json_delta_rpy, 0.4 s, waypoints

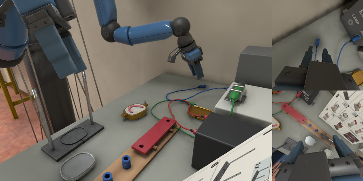R 456 -226 259, 42 5 -91, 68 -68 27, 94. L 502 352 74, 28 32 -90, 74 -67 0, 32. Base. Camera 737 -407 354, -55 72 -42, 80 59 -4

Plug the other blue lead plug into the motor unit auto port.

{"right": {"position": {"x": 0.2, "y": 0.2, "z": -0.1}}, "left": {"position": {"x": 3.5, "y": 7.5, "z": -17.8}, "rotation": {"roll": 0.1, "pitch": -0.1, "yaw": 1.2}}, "base": {"forward": 0.1, "left": 0.1, "turn_left": 0.0}}
